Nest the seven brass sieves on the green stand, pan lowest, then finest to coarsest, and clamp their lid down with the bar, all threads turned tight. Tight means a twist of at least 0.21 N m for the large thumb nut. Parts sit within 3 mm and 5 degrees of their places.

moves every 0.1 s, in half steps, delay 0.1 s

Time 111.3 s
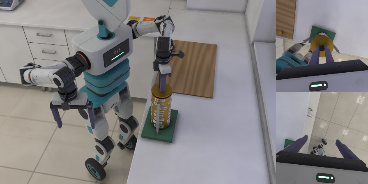C543 R430729448500600500400500505128e379694492 L523745522500600500520500402021e530695595

L500514500
L500514500
hold
hold
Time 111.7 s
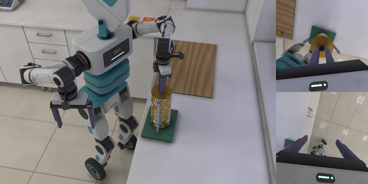C543 R430729448500600500400500505128e379694492 L523747522500600500520500402021e531696595

hold
L500502500500500502519
hold
hold
hold
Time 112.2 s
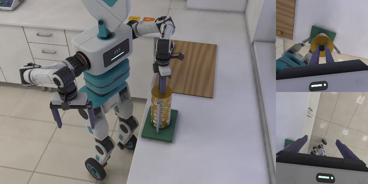C543 R430728448500600500400500505128e379694492 L523747522500600500520500402022e531696595

L500502500500500500500
hold
L500498500
hold
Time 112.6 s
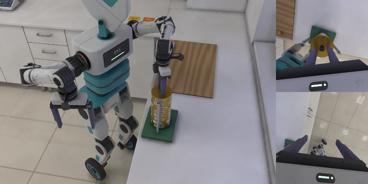C543 R430728448500600500400500505128e379694492 L523747522500600500520500402040e531696595

hold
hold
L500480500
L501458506
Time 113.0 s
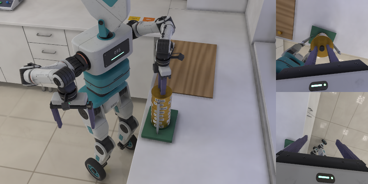C543 R430728448500600500400500505128e379694492 L523745522500600500520500402040e530695595

L503446534e504468528
L509446568e530462561
L518466599e555472590
L522496616e569490608
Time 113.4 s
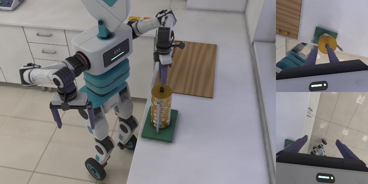C543 R430729448500600500400500505128e379694492 L525735535501600500520499402040e536689607

L526524619500496502500e568506614
L531542614502492502503e561520609
L535560603502484502500e551530601
L539576592502478502505e543538595
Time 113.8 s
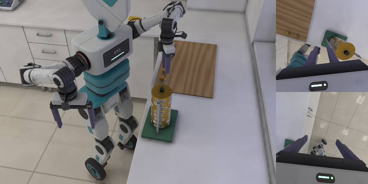C543 R430728448500600500400500505128e379694492 L532743560501600499526499404040e550692632

L539588584502478502500e536544588
L540590579502478502507e527546584
L540588579502476502500
L540586579502476500500
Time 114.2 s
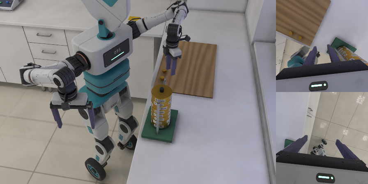C543 R430729448500600500400500505128e379694492 L541763578500600500543500410047e556703652

L541582583502476500500
L544576589500476500504
L549566594500476500500e483550598
L553552599502476500500e472546596
